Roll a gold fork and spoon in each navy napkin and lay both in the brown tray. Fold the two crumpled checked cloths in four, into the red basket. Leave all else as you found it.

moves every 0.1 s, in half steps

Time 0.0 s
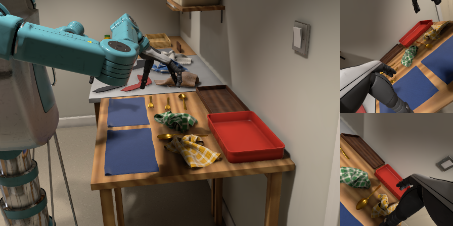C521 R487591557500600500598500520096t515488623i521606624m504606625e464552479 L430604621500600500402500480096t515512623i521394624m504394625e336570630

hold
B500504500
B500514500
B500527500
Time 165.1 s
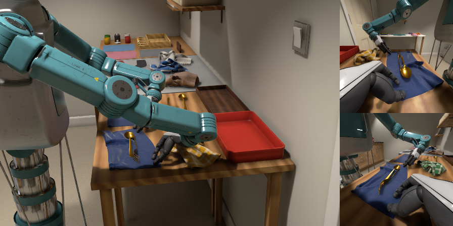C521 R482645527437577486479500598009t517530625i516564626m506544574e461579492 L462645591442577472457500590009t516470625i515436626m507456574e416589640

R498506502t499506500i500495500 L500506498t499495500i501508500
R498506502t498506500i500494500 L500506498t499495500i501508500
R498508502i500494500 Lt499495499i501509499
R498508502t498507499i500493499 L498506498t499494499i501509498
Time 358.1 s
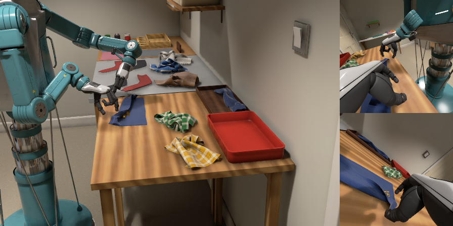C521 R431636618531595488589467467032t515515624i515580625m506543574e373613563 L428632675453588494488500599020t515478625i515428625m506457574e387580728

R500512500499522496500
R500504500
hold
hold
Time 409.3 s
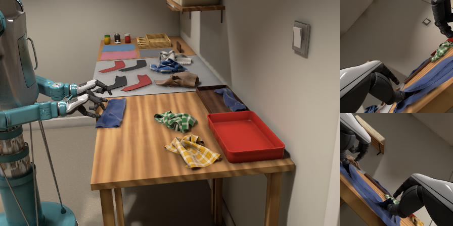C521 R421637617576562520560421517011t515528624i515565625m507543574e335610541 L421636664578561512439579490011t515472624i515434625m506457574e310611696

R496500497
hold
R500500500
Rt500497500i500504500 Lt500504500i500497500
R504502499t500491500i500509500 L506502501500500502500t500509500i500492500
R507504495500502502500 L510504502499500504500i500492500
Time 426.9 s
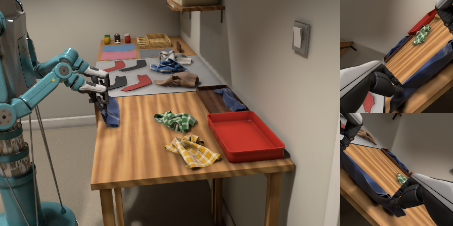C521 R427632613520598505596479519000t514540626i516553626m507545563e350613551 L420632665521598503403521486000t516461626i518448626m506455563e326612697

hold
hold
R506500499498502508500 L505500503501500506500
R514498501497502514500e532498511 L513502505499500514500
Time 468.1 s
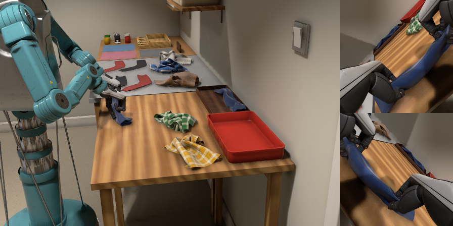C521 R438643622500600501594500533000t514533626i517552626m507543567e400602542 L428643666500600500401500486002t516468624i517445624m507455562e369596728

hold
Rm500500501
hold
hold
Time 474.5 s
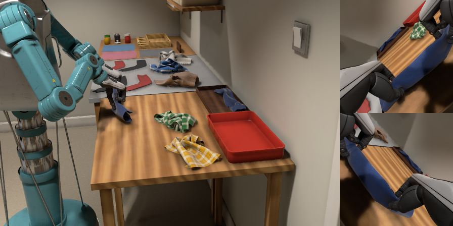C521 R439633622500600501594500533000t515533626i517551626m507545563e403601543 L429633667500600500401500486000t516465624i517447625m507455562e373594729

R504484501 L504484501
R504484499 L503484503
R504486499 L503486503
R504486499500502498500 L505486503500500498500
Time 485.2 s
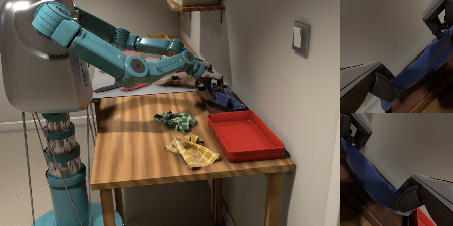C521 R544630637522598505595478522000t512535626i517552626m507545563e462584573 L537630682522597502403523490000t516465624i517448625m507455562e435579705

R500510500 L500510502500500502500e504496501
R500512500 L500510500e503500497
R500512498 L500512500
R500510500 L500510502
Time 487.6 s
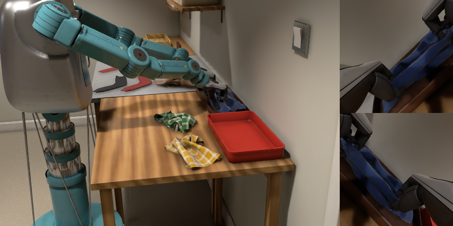C521 R547641638517598504596482522000t512534626i517551626m507545563e463578584 L541641683517598502402517489000t516465624i517448624m507455562e441577694

hold
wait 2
L502502500
hold
hold
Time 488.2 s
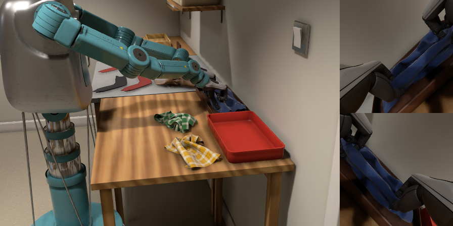C521 R547641638517598504596482522000t512534626i517551626m507545563e463578584 L541642683517599502402517489000t516465624i517448624m507455562e441577694

hold
R500500500t504522492i503482492m500500501 L500500500t501486495i502512495m500500501
Rt503508496i500498498m500499505 Lt500498498i500498499m500502504
R500498500t503494499i499514500m500499509 L500498500t500510500i499484501m500503508
R500496500t503489499i498519500m499501508e506494493 L500496500t499513501i498480501m500501510
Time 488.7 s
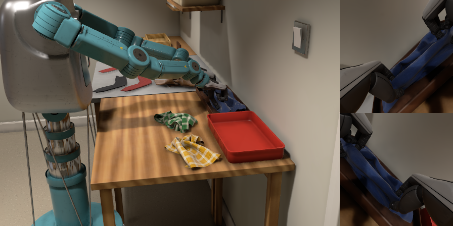C521 R547641638517598504596483522000t513535624i516554625m507544568e463578584 L541642683517599502402517489000t516466623i517445624m507457566e441577694

R500496500t502486499i498519499m499500506e508492492 L498496500t499515501i498481501
R500496500t500491500i499510500e506494493 L498496500t499508500i499491500
R500496502t500497500e503496495 Lt500503500m499499502
Ri500499500m500500501e503496495 L500496498
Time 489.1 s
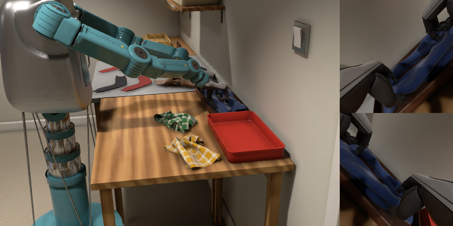C521 R547640638517598504596482522021t515522624i515572625m506544573e465576582 L541641683517598502402517489023t515479624i515427625m507457573e440577695

R500496500 L500496498t500499500i500501500
L500496500
R500496500 L500496500
R500496500 L498496500
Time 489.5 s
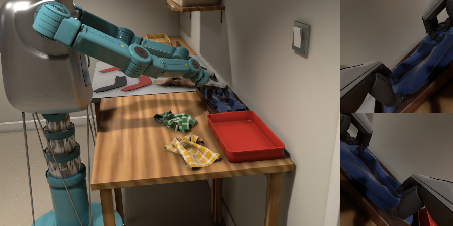C521 R547640638517598504596482522019t515523624i515571625m506544574e465576581 L541640683517599502402517489022t515479624i515427625m506456574e440577695

hold
hold
hold
hold
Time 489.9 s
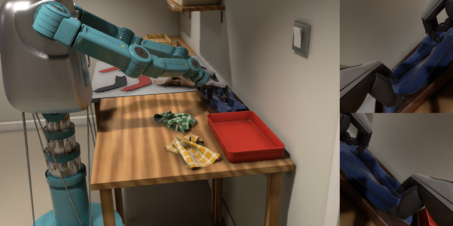C521 R547639638517598504596482522019t515523624i515571625m506544574e465576581 L540640682517598502402517489022t515479624i515427625m506456574e440577696

hold
hold
hold
hold
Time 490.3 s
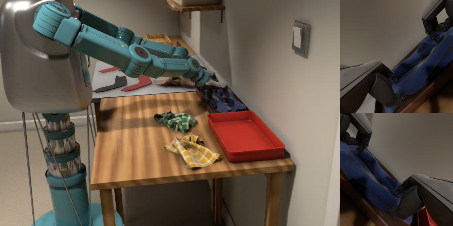C521 R547639638517598504596482522019t515523624i515571625m506544574e465576581 L540640682517598502402517489022t515479624i515427625m506456574e440577696

hold
R500492500 L502492500
R500484500 L502484500
R502480500 L502480500
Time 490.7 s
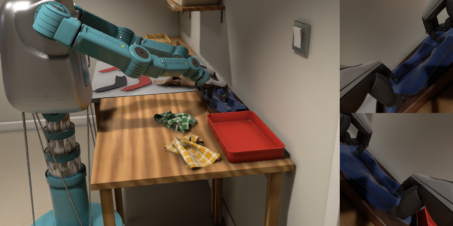C521 R547638638517598504596482522019t515523624i515571625m506544574e466576580 L540638683517599502402517489022t515479624i515427625m506456574e440577697

R502482500 L502480500
R504482501500500498500 L504482501
R504482501 L506482501498500498500
R506482501501500496500 L506482501499502496500
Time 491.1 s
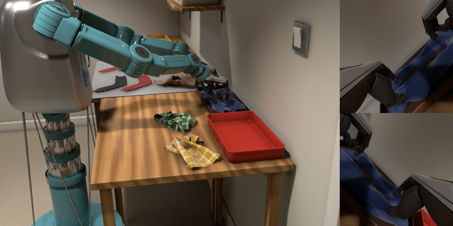C521 R548634638518598504596481522019t515523624i515571625m506544574e467575578 L541634683518598502402518489022t515479624i515427625m506456574e440576698

R506484501501500496500 L506484501501502494500
R508484502501500496500 L508484502501500494500
R508482502501500496500 L508484502501500496500
R504482501501500496500 L504482501
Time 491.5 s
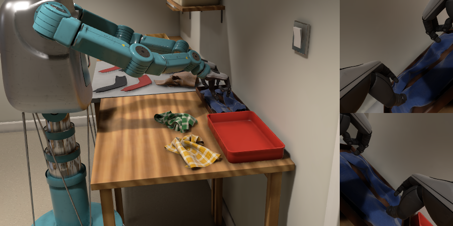C521 R550631638521598504595479522019t515523624i515571625m506544574e467575578 L543631683521598502403521489022t515479624i515427625m506456574e440575700

R500482500 L498482500500500498500
R498482500 L496482499
R496482499 L496484499
R496482499 L496482499
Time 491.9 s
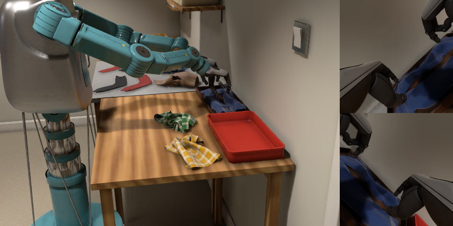C521 R549626638522597505595477522019t515523624i515571625m506544574e468575575 L542627683522597502403522490022t515479624i515427625m506456574e439575702

R494482499 L496482499
R496482499 L496482499e499490514
R496484499 L496482499
R498490500
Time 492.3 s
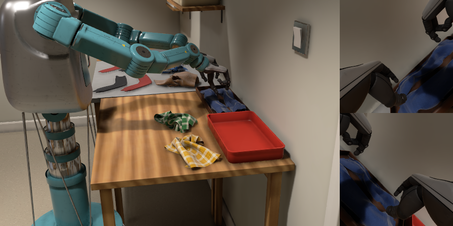C521 R549623638522597505595477522019t515523624i515571625m506544574e469574573 L542623683522597503403522490022t515479624i515427625m506456574e439574705

hold
L500500500
R500500500
R497496497500498500500t500499500i500501500 L496496499t500501500i500499500
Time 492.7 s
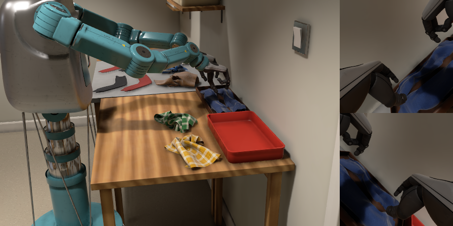C521 R548622638522597505595478522019t515523624i515571625m506544574e469574573 L541622683522597502403522490022t515479624i515427625m506456574e439574705

R476482487502492502500 L474482498500504502500t500496500i500504500
R455468474501488504500e506504428 L450468495499508506500t500499500i500501500
R440460466499486506500 L436460492499508506500t500496500i500505500
R440462466496484507500 L437460490499510506500t500501500i500499500
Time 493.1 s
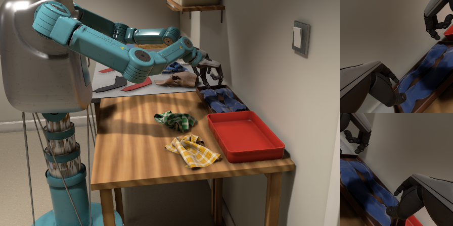C521 R540616633520598506594479529021t515522624i515572625m506544574e469575560 L533616682520598501402520494019t515477624i515429625m506456574e434574713

R450472466496478509500 L445470490500516508500
R460480469496472509500 L451480489502522511500t500502500
R466486468494470509500 L456486488502526511500
R468490468494470509500 L457490489502528511500
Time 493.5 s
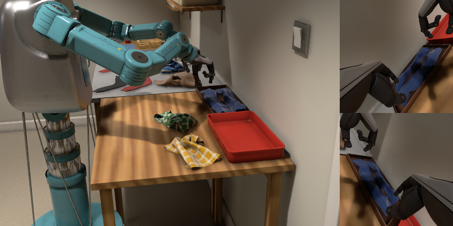C521 R530611625512599506586487549021t515522624i515572625m506544574e469573547 L520611679513599499401513511021t515478624i515428625m506456574e429573721

R470490471494470509500 L459490489502530511500
R470490471494470509500 L461490489502530511500
R470490469494470509500 L461490489502530511500
R470490469496470509500 L459490489502528511500
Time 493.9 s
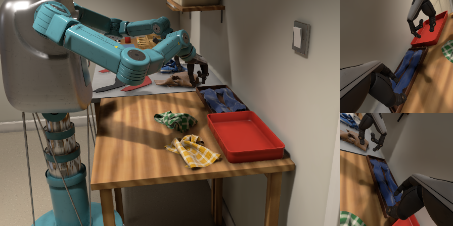C521 R523609619505600503573494568021t515522624i515572625m506544574e468570538 L511609677505600499406505533021t515478624i515428625m506456574e427570726

R470490469496470509500 L459490489502528511500
R472492471494470509500 L464492488502528511500
R483496484497482505500 L477494493501518506500
R495498495
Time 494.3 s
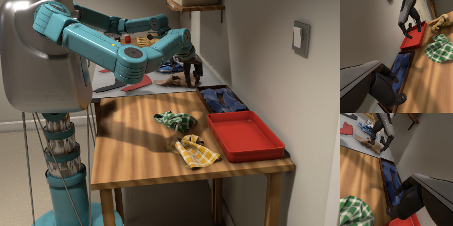C521 R518607614500600501561499579021t515522624i515572625m506544574e467567532 L504607675500600500412500547021t515478624i515428625m506456574e425568729

hold
R500500500
hold
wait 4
B498496500
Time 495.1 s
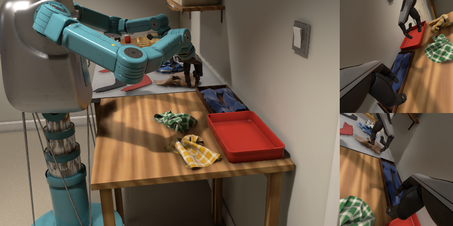C521 R518607614500600501562499579021t515522624i515572625m506544574e467567532 L505607675500600499412500547021t515478624i515428625m506456574e425568729

B494486500
L499498496 B489472500
B485459500
B482452500
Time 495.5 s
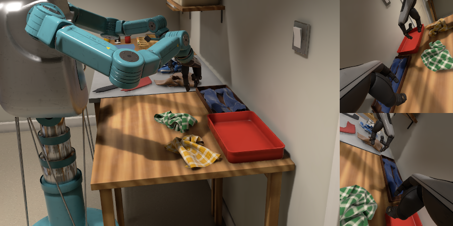C521 R516607602500600501562499579021t515522624i515572625m506544574e465567520 L503607663500600499412500547021t515478624i515428625m506456574e423568717

B481451500
B483455500
B486465500
B491478500
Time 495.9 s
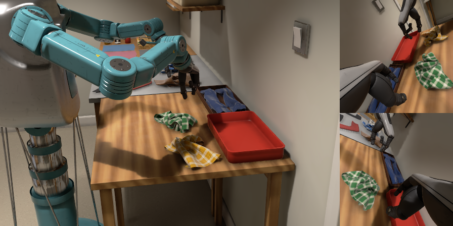C521 R512607579500600501562499579021t515522624i515572625m506544574e462567499 L499607640500600500412500547021t515478624i515428625m506456574e420568696

hold
hold
hold
hold
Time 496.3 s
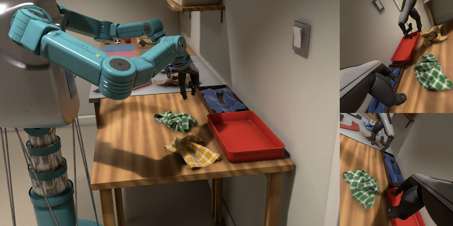C521 R512607579500600501562499579021t515522624i515572625m506544574e462567497 L499607640500600499412500547021t515478624i515428625m506456574e420568694

hold
hold
hold
R475508511508502493500t500502500i500497500
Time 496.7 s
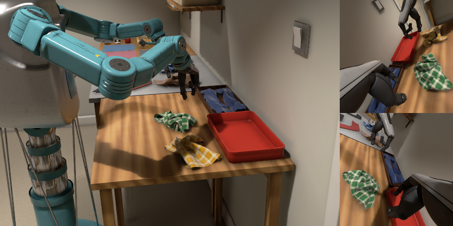C521 R512607579501600502562498579021t515522624i515572625m506544574e462567497 L499607640500600499412500547021t515478624i515428625m506456574e420568694

R448514521515504487500t500505499
R437516527520504484500t500502500i500499500
R439514527520504484500t500504499i500497499
R441516528518504483500t501509498i501491498m500500497
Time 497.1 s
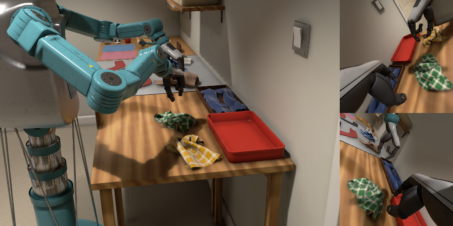C521 R499611585513598515563480575016t515526624i516569625m506544574e455574492 L499607640500600499412500547021t515478624i515428625m506456574e420568694

R439516527520504484500t500501500i500498500m500499500
R439518527520502484500t500504499i500495499m500500499
R441518528518502483500t499494501i499505501m500500502
R446522531518504482500t499495501
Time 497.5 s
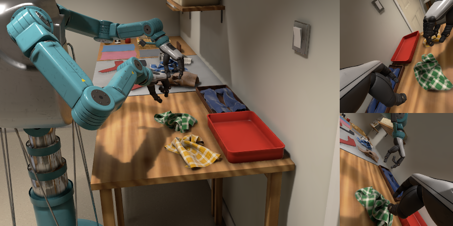C521 R487614592525593528561462570012t515528623i516566625m506543573e445585490 L499607640500600499412500547021t515478624i515428625m506456574e420568694

R454530533520504482500
R462538535520504482500
R469546536518504482500
R473550539518504482500
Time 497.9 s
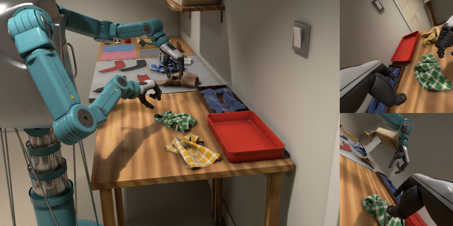C521 R479623600538583540557445561017t515524624i515569625m506544574e430599495 L499607640500600500412500547021t515478624i515428625m506456574e420568694

R475550540518504482500
R475548540521504480500
R477550538518504482500e387546567
R491556531511504488500e411532568
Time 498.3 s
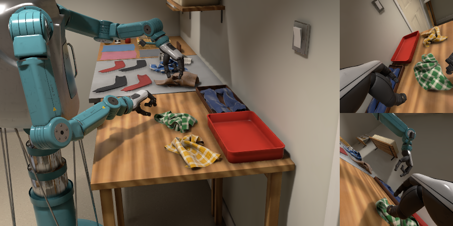C521 R475633609549572550551430551017t515524624i515569625m506544574e408610506 L499607640500600500412500547021t515478624i515428625m506456574e420568694

R507554524e445518564
R509534514
R503512505
R500502498
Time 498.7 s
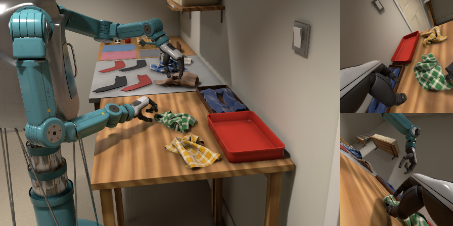C521 R476639612550571550550429550017t515524624i515569625m506544574e401613516 L499607640500600500412500547021t515478624i515428625m506456574e420568694

hold
R502498500
R505498505
R508500510
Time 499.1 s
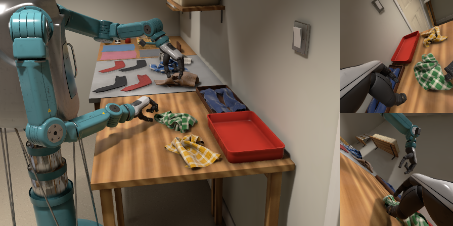C521 R477639612550571550550429550017t515524624i515569625m506544574e401613516 L499607640500600500412500547021t515478624i515428625m506456574e420568694

R510500512
R510500512
R510500512
R510500512500498500500
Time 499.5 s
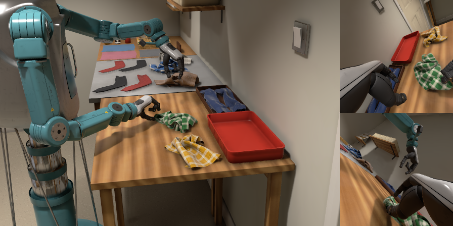C521 R479639615550571550550429550017t515524624i515569625m506544574e403613518 L499607640500600500412500547021t515478624i515428625m506456574e420568694

R512500513
R512500511
R510500512
R510500512
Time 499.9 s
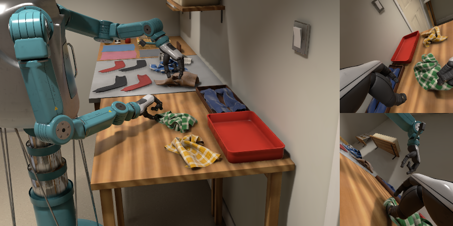C521 R481639618549571550550429550017t515524624i515569625m506544574e406613521 L499607640500600500412500547021t515478624i515428625m506456574e420568694

R510498512
R510498510
R510496508
R510494508
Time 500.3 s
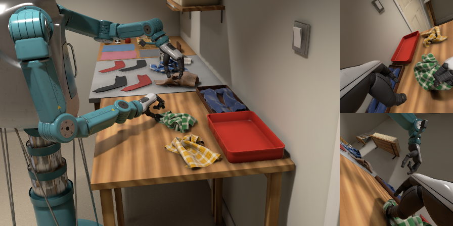C521 R483639619550571550550429550017t515524624i515569625m506544574e408613523 L499607640500600500412500547021t515478624i515428625m506456574e420568694

R511492506
R511490505
R514490503
R512492501
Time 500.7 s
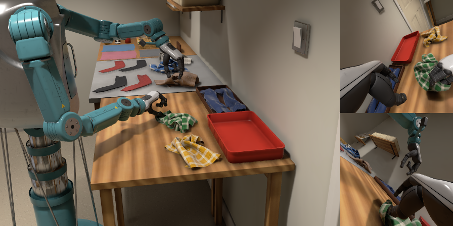C521 R486637621550571550550429550017t515524624i515569625m506544574e412612523 L499607640500600500412500547021t515478624i515428625m506456574e420568694

R513494499
R515494497
R515496495
R515496495
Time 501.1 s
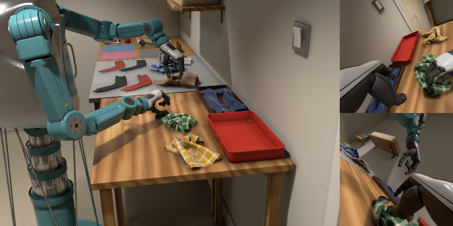C521 R489635620550571550550429550017t515524624i515569625m506544574e416611522 L499607640500600500412500547021t515478624i515428625m506456574e420568694

hold
hold
hold
hold
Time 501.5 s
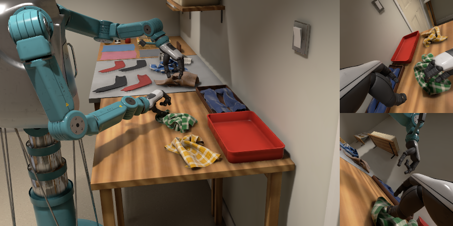C521 R490635620549571550550429550017t515524624i515569625m506544574e417611522 L499607640500600500412500547021t515478624i515428625m506456574e420568694

hold
hold
hold
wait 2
R499502496500494498500
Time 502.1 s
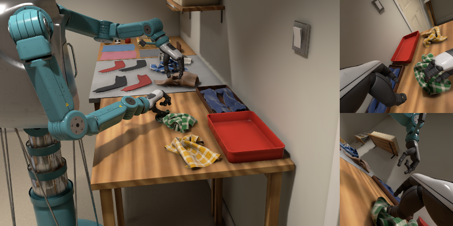C521 R490635620549571551549429551017t515524624i515569625m506544574e417611522 L499607640500600500412500547021t515478624i515428625m506456574e420568694

R497504493500488498500
R497504493500484500500
R499504496500484500500
R498508498500484500500
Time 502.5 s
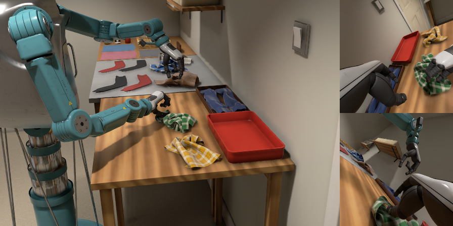C521 R489636619544570556543429556017t515524624i515569625m506544574e421609517 L499607640500600500412500547021t515478624i515428625m506456574e420568694

R498508500500484500500
R500506500500484500500
R502508502500484500500
R502508502500484500500
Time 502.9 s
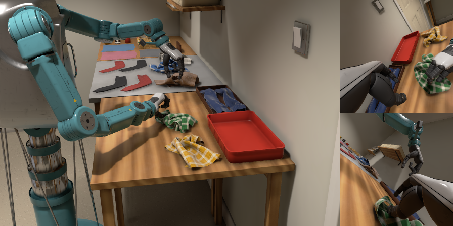C521 R489638619537570561536429560017t515524624i515569625m506544574e426607515 L499607640500600500412500547021t515478624i515428625m506456574e420568694

R500506500500486502500
R500504500500492502500
R500500500500496500500
hold
